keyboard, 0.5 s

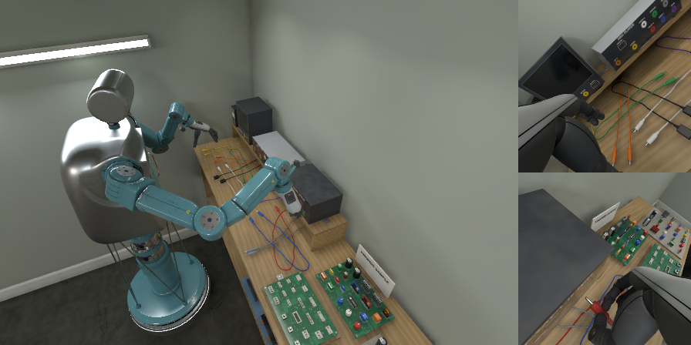R 90 768 727, -5 89 45, 45 43 -79, 0, tips 20 35 106, 20 56 108, 7 45 62. L -314 757 1217, 0 100 0, -92 0 -40, 96, tips 15 12 123, 21 -106 124, 4 -106 125. Base. Camera 1743, -2 62 78, 100 4 0

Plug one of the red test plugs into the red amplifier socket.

R> d13 w4 k1 q3 j3 index 0 -1 -1
